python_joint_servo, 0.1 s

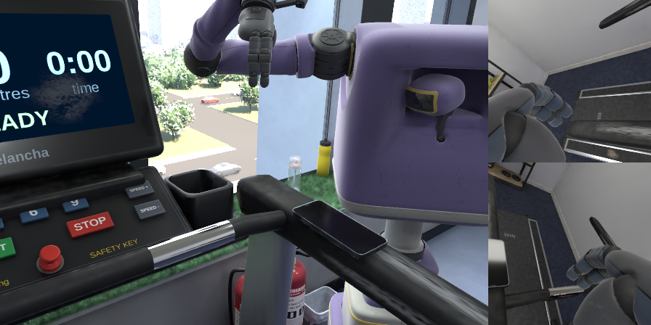R joints 57 80 -14 126 85 -99 40, 366 -389 1308, -1 1 -100, 100 -1 -1, 83, tips 17 -11 104, 26 92 107, 7 92 107. L joints 114 4 -76 74 72 -98 67, 515 -26 1371, 0 0 -100, -100 0 0, 83, tips 17 11 104, 26 -92 107, 7 -92 107. Torso joints 466. Camera 1101 -317 1413, -93 -13 -35, -14 99 2
right.servo_j([1.000, 1.400, -0.247, 2.206, 1.489, -1.729, 0.692])
right.gripper.move(0.083)
right.move_thumb(0.017, -0.011, 0.104)
right.move_index(0.026, 0.092, 0.107)
right.move_middle(0.007, 0.092, 0.107)
left.servo_j([1.990, 0.063, -1.329, 1.286, 1.253, -1.706, 1.171])
left.gripper.move(0.083)
left.move_thumb(0.017, 0.011, 0.104)
left.move_index(0.026, -0.092, 0.107)
left.move_middle(0.007, -0.092, 0.107)
torso.move(0.466)

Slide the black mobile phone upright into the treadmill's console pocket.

right.servo_j([1.027, 1.359, -0.297, 2.183, 1.473, -1.738, 0.730])
left.servo_j([1.990, 0.061, -1.329, 1.286, 1.253, -1.707, 1.172])
